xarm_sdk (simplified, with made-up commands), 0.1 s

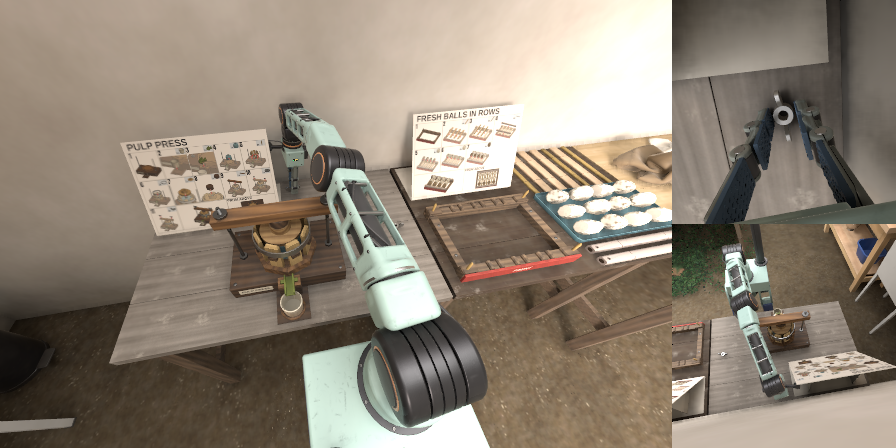R 724 151 27, -1 12 -99, 99 15 0, 28. Base. Camera -5 121 668, 62 -12 -78, -19 -98 0
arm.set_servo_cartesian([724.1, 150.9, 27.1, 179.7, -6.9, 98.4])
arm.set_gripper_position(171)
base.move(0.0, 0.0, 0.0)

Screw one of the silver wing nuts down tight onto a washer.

arm.set_servo_cartesian([724.0, 151.0, 27.1, 179.7, -6.9, 98.5])
arm.set_gripper_position(86)
base.move(-0.1, -0.1, 0.0)
